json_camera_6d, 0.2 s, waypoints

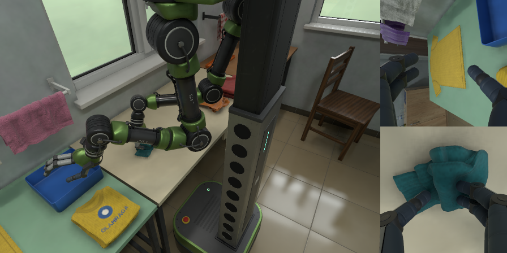R -234 84 1175, 12 61 78, 34 -77 55, 36, tips 0 -27 146, 12 26 147, -12 26 146. L -439 163 768, -85 51 10, 39 50 77, 70, tips 0 44 146, 12 -44 147, -12 -43 147. Base. Camera 979, -3 -78 -62
{"right": {"position": [-0.234, 0.084, 1.175], "rotation": [-0.934, -0.203, 0.295, 0.339, -0.766, 0.546], "gripper": 0.036, "thumb": [0.000, -0.027, 0.146], "index": [0.012, 0.026, 0.147], "middle": [-0.012, 0.026, 0.146]}, "left": {"position": [-0.439, 0.163, 0.768], "rotation": [-0.347, -0.694, 0.631, 0.393, 0.504, 0.769], "gripper": 0.070, "thumb": [0.000, 0.044, 0.146], "index": [0.012, -0.044, 0.147], "middle": [-0.012, -0.043, 0.147]}, "base": [0.000, 0.000, 0.000]}

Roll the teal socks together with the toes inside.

{"right": {"position": [-0.235, 0.085, 1.171], "rotation": [-0.934, -0.201, 0.296, 0.349, -0.697, 0.627], "gripper": 0.042, "thumb": [0.000, -0.030, 0.146], "index": [0.012, 0.030, 0.147], "middle": [-0.012, 0.029, 0.147]}, "left": {"position": [-0.439, 0.162, 0.768], "rotation": [-0.347, -0.694, 0.631, 0.393, 0.504, 0.769], "gripper": 0.070, "thumb": [0.000, 0.044, 0.145], "index": [0.012, -0.044, 0.147], "middle": [-0.012, -0.044, 0.147]}, "base": [0.000, 0.000, 0.000]}
